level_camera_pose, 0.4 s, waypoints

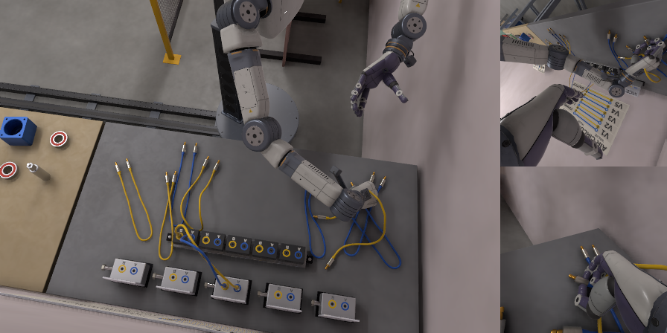R 339 1189 401, -6 97 25, 93 -4 36, 2, tips 18 34 105, 18 59 108, 6 43 74, -10 40 65, -22 39 59. L 336 854 529, 0 -2 -100, 85 -52 1, 96, tips 15 12 123, 21 -106 124, 4 -106 125, -13 -107 122, -28 -104 102. Base. Camera 1184, -1 92 38, 100 1 0
R585797350494597525593496536002t500500500i500500500m500500500r500500500l500500500 L584714382500498400585448501096t500500500i500500500m500500500r500500500l500500500 B500500500

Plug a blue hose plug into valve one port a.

R585796350494597525593496536000t501514494i503486493m500500495r500500495l501501496
